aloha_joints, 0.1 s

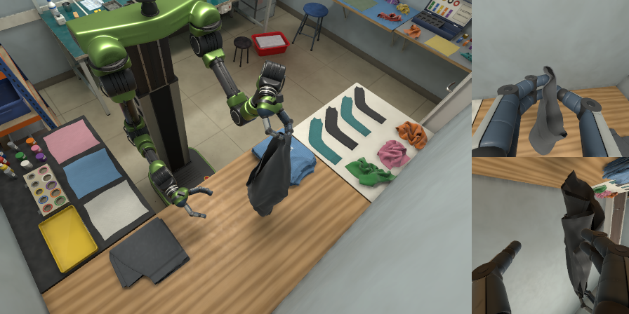R joints 8 -10 116 17 -24 -113, 605 -183 1067, 77 62 -18, -63 78 0, 94, tips 0 -56 146, 12 55 147, -12 55 147. L joints -5 55 111 46 -98 95, 717 74 1474, 90 -17 -40, -19 -98 0, 0, tips 0 3 141, 12 -9 145, -12 -9 145. Torso joints 687. Base. Camera 982 -423 2160, -37 39 -84, 65 76 7
[-0.086, 0.952, 1.945, 0.803, -1.717, 1.660, 0.00, 0.000, 0.003, 0.141, 0.012, -0.009, 0.145, -0.012, -0.009, 0.145, 0.145, -0.182, 2.017, 0.293, -0.412, -1.974, 0.74, 0.000, -0.056, 0.146, 0.012, 0.055, 0.147, -0.012, 0.055, 0.147, 0.687, 0.000, 0.000, 0.000]

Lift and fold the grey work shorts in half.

[-0.086, 0.953, 1.945, 0.803, -1.718, 1.661, 0.00, 0.000, -0.010, 0.134, 0.012, 0.005, 0.139, -0.012, 0.004, 0.138, 0.146, -0.182, 2.017, 0.294, -0.412, -1.975, 0.75, 0.000, -0.056, 0.146, 0.012, 0.055, 0.147, -0.012, 0.055, 0.147, 0.687, 0.000, 0.000, 0.000]
